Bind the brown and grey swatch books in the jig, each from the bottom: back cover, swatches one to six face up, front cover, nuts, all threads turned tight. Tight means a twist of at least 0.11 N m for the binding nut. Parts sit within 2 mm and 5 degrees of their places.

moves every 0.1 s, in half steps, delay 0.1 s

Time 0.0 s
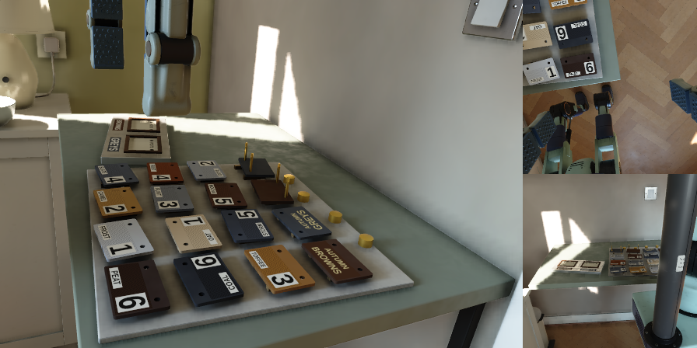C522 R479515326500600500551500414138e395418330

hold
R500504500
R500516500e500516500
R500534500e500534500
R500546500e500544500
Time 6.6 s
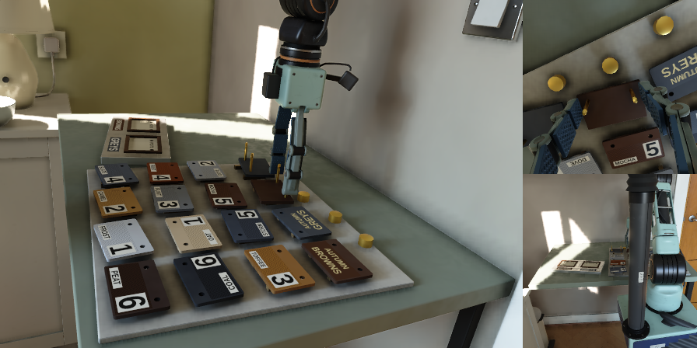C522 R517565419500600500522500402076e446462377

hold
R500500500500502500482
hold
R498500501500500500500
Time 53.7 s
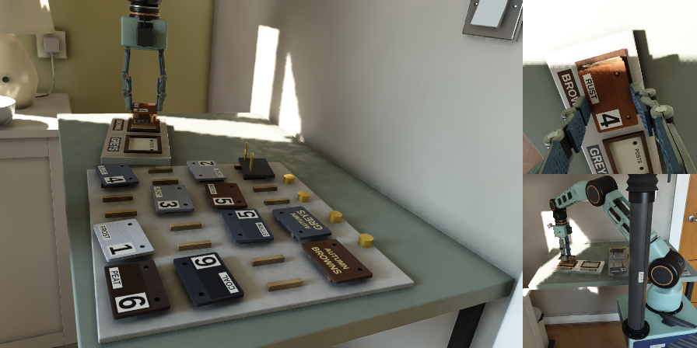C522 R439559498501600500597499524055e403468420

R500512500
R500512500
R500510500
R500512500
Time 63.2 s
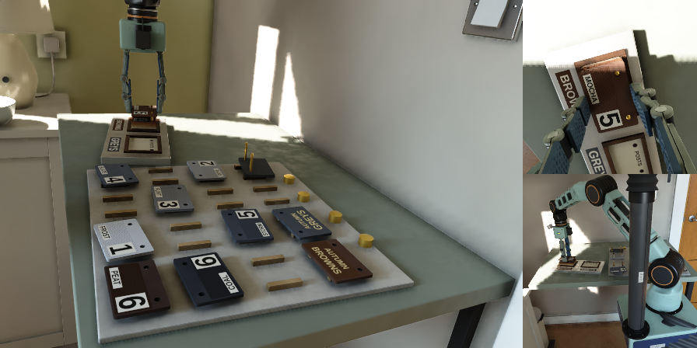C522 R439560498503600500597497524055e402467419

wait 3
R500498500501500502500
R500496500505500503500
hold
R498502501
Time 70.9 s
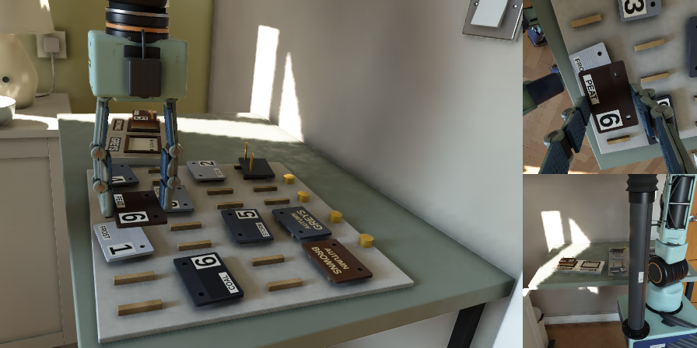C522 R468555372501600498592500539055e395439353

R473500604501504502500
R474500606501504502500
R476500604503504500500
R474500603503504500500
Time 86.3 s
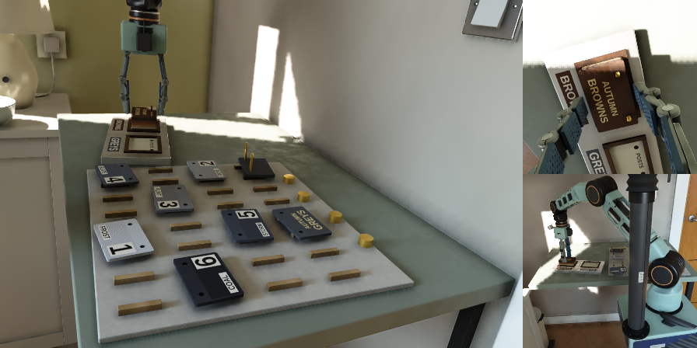C522 R438561498501600500597499524064e403468420

R517464489500500500467
R545468467500496500500
R574482448500492500500
R585492439501486502500
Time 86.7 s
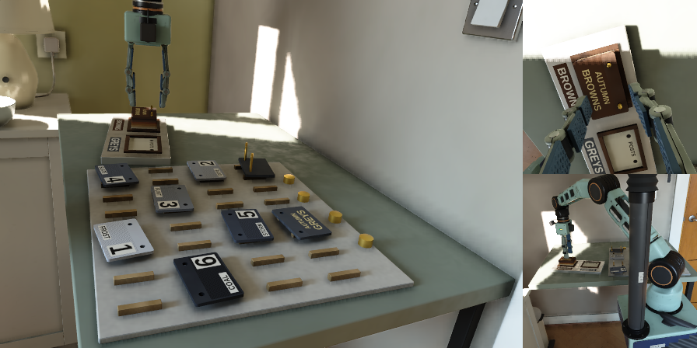C522 R445555493501600500597499526040e407464415

R585498439500478500500
R583500440500474500500
R583500440500474500500
R586498440500474500500
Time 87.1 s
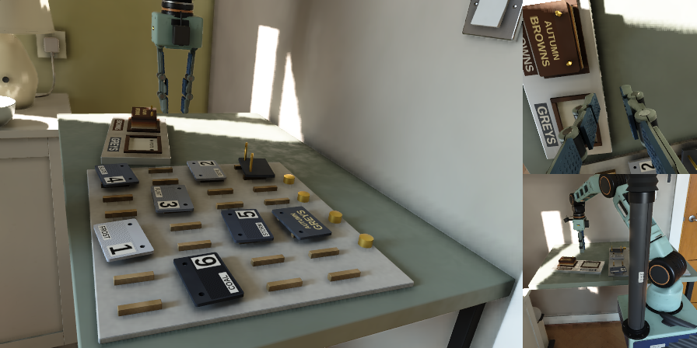C522 R461555481500600501592499539031e413461410

R584500442499474498500
R586502440499472498500
R585500439500472500500e537504485
R585500439500474500500
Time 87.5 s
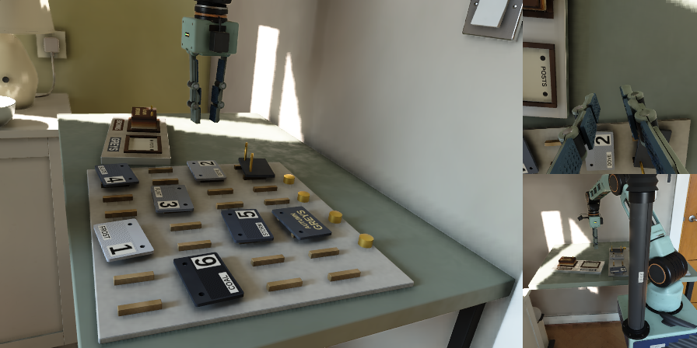C522 R480555468500600501582499557031e422461404

R585500439499474498500
R584500442499472498500
R586502440500472500500
R584506442500474500500
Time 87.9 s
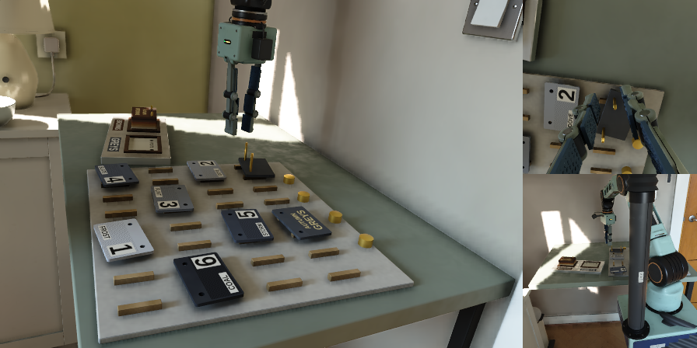C522 R498554454500600500569500573031e431463400

R583512440500476500500
R577524445500480500500
R566532454499486498500
R545538470500492497500
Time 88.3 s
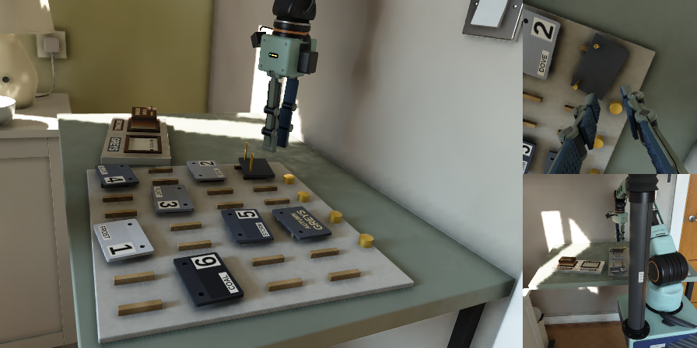C522 R516557441499600500555500584031e443468396

R521532485500496497500
R506516495
hold
R500500500500500500500
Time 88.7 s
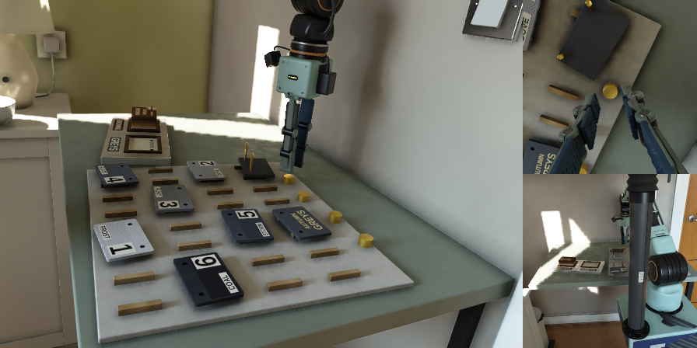C522 R522564437500600500551500586031e447472395

hold
hold
R497512503
R495524504
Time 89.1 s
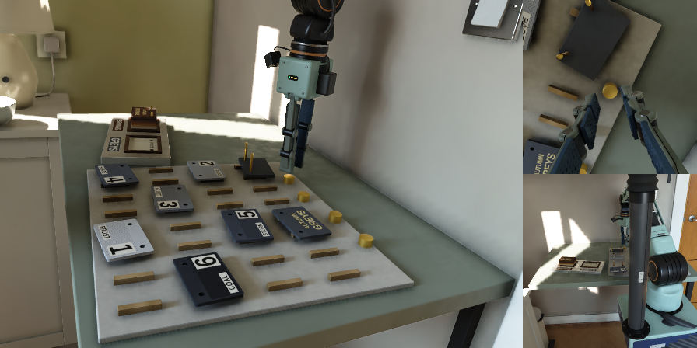C522 R522565437500600500551500586031e447472395

R497530503
R500526500500500500484
R502516499
hold
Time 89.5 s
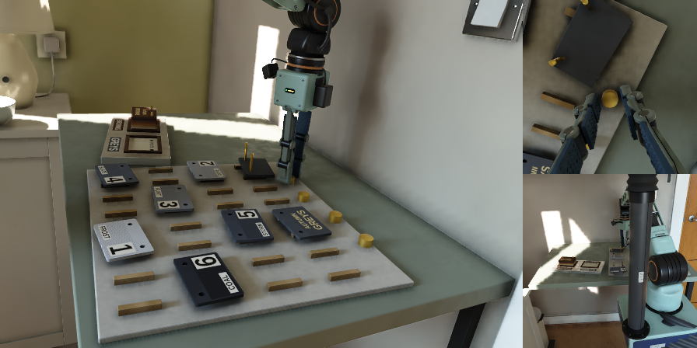C522 R522570437500600500551500586020e448473396

hold
hold
R500500500500500500493
R500498500500500500504
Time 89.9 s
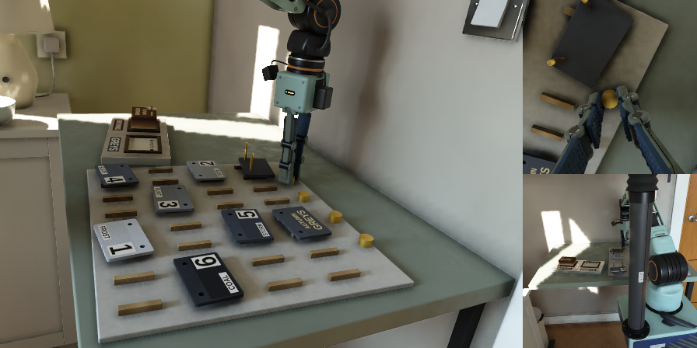C522 R522570437500600500551500586020e448473396

R498480501
R494458505500498500500
R477436517500490500500e474478501
R460428534500480500500e464472504
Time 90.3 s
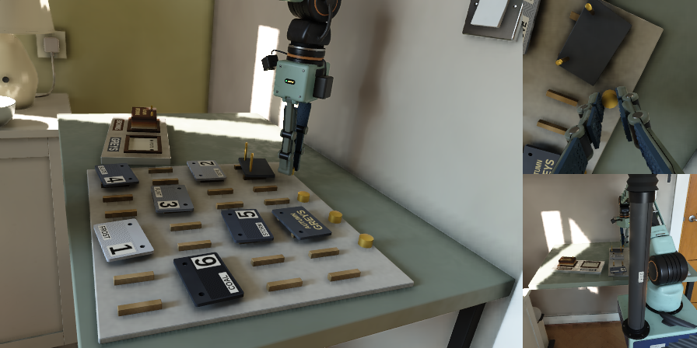C522 R521564438500600500550500587020e447472395

R439444552500466500500
R424470562500456500500
R418490567500452500500
R419498569500450500500
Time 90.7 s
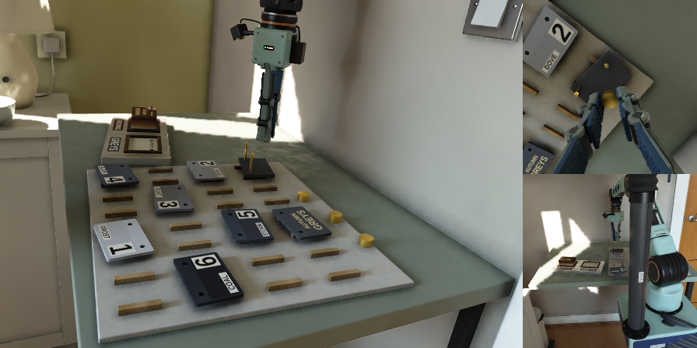C522 R507554450500600500524500597020e439465397

R419502569498448501500
R419500569498448501500
R418500567500448500500
R416500568503448500500
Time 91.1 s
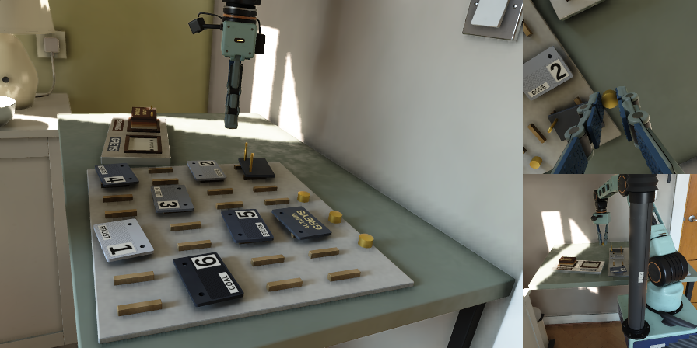C522 R489554465500600499484501599020e432464400

R419500569501448502500e471502525
R419500569500448500500e473508530
R418500570500448500500
R416500568502448499500
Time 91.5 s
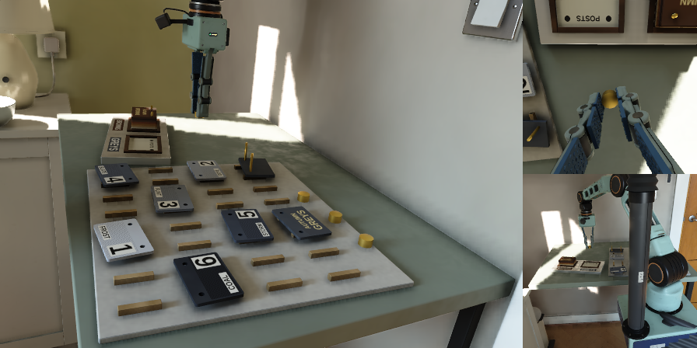C522 R471554481501600500447501585020e426464406

R419500569502450499500
R418500570501450502500
R421500567501458502500
R424502565501468502500
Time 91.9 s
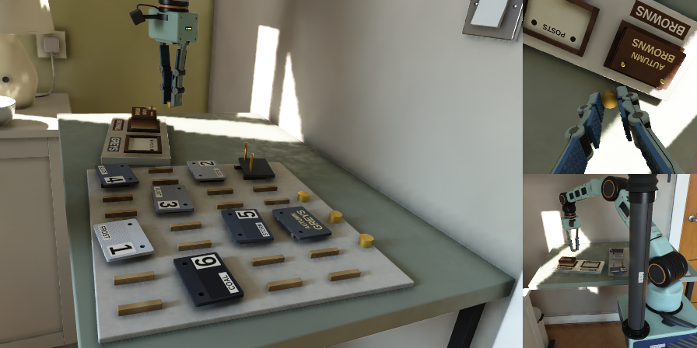C522 R453554496500600500419500559020e422468413

R439502552500480500500
R457504536500490500500
R479504518
R494506505
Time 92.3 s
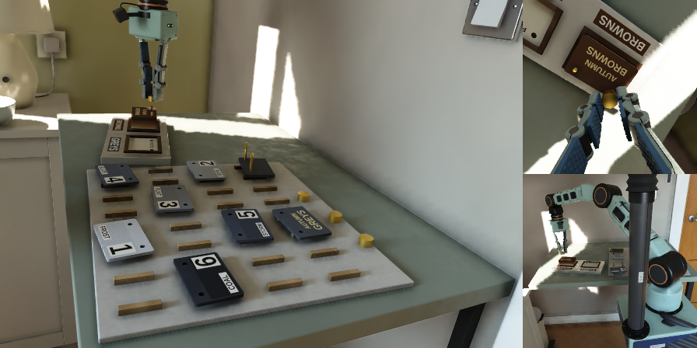C522 R441554506500600500412500547020e418474421

R500506500
R500506500
hold
R502502499
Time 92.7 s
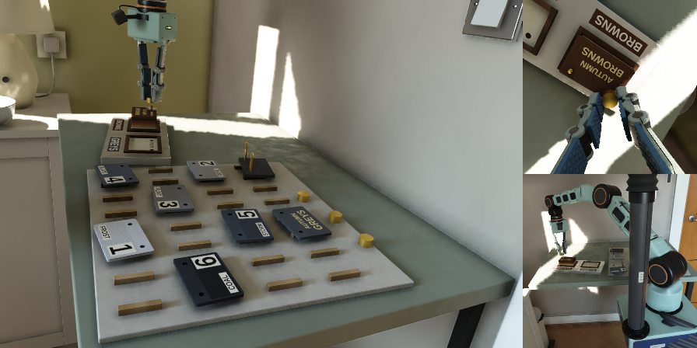C522 R441556507500600500412500548020e418475421

hold
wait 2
R500502500
R499504498
R499508498
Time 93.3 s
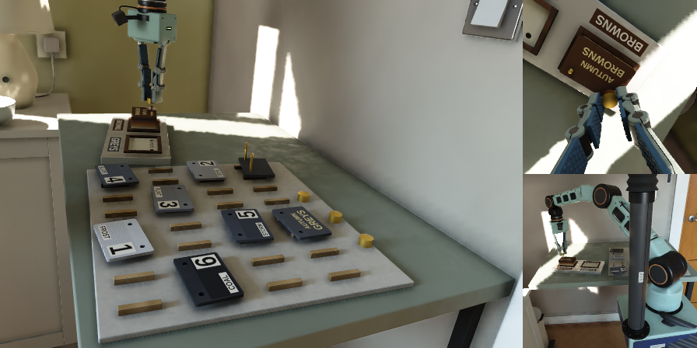C522 R441556506500600501412500548020e418475421

R500510500
R500512500
R500512500
R499512498
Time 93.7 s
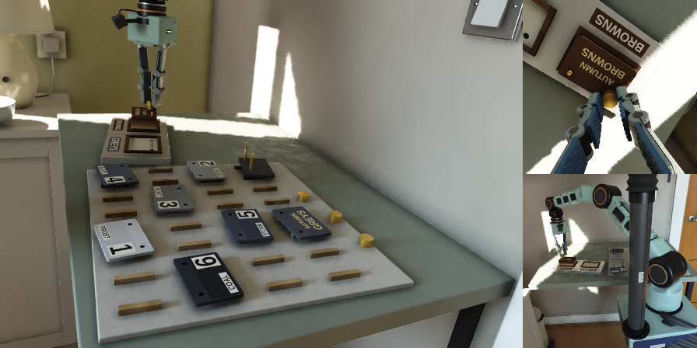C522 R441558506500600501412500548020e418475421

R500504500
hold
hold
R500502500500550500500
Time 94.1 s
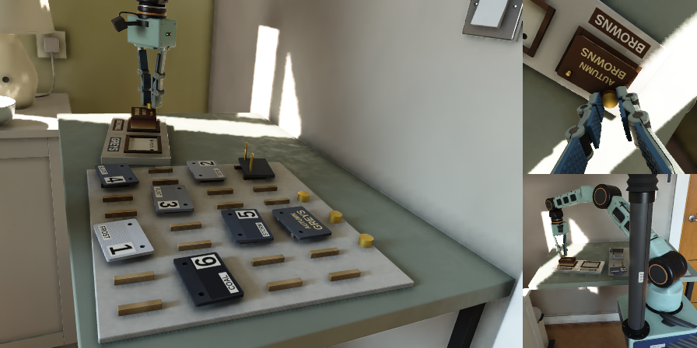C522 R441559506500600500412500548020e418475421

R501502502500600500500e477498507
R501502502500618500500
R501502502500618500500
R501502502500620500500
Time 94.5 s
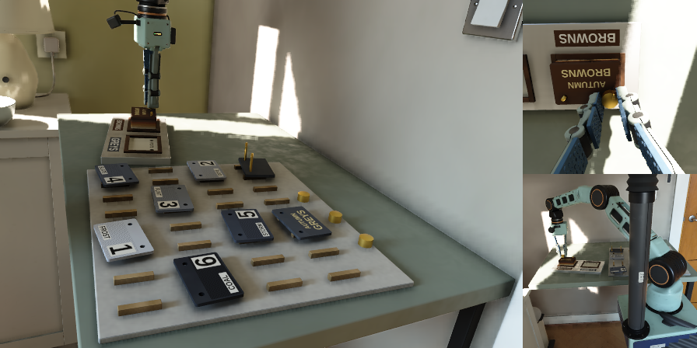C522 R441559506500600500464500593020e415475422

R501502502500618500500
R501502502502620499500
R501502502502620499500
R501502502500620500500
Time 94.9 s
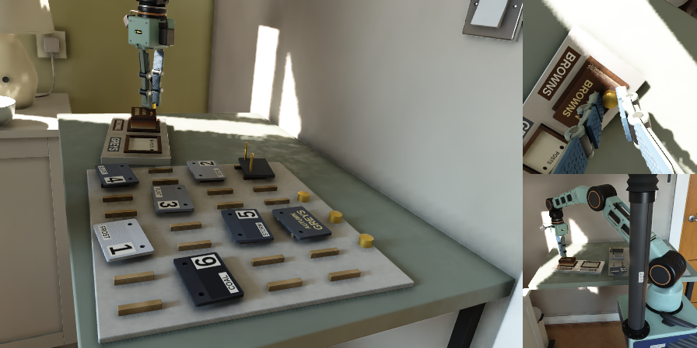C522 R441559506501600501550499586020e411474424

R501502502500618500500e475504511
R503502500500618500500
R503502500500620500500
R503502500500620500500
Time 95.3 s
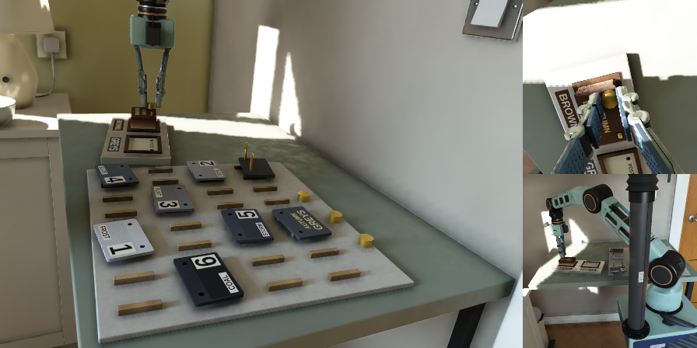C522 R441559506500600500599500515020e407475425

R500502500500620500500
R502502499500618500500
R502502499500620500500e475508508
R502502499500618500500
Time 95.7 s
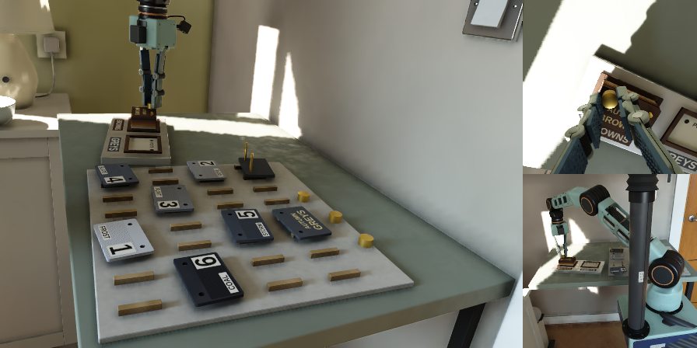C522 R441559506501600500573500431020e403476427

R502502499500618500500
R502502499501620502500
R503502500501618502500
R503502500500620500500
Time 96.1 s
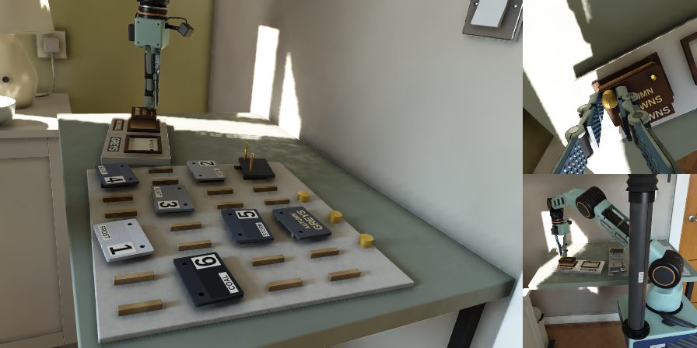C522 R441559506500600501480501402020e398478429

R503502500500618500500e478514511
R503502500500620500500
R503502500500612500510
R503502500499568498509
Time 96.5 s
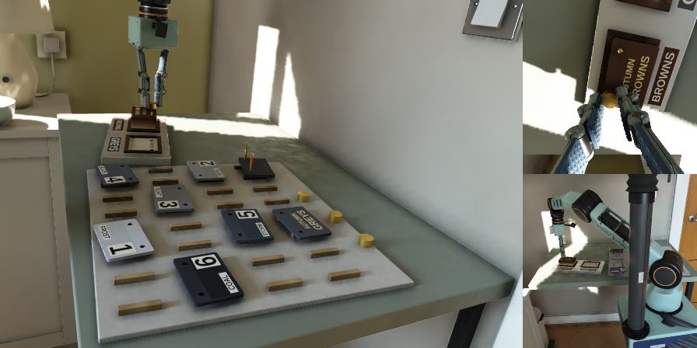C522 R441559506500600501412501452022e394481431

R500502500499524498500
hold
R498498501500490500500
R500498500500448500500
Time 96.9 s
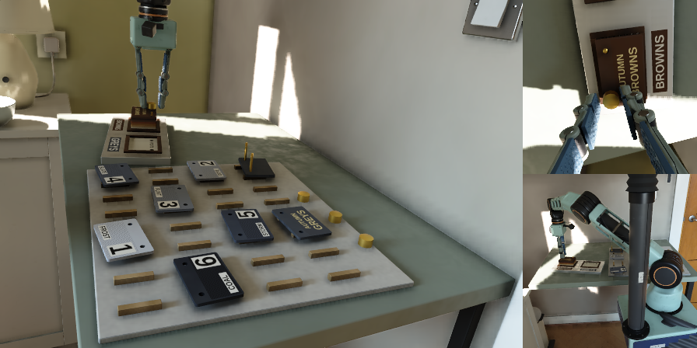C522 R441559506501600500408501461029e394481431

R500500500502406499500
R500500500502386499500
R500500500500380500500e513492494
R500500500500380500500
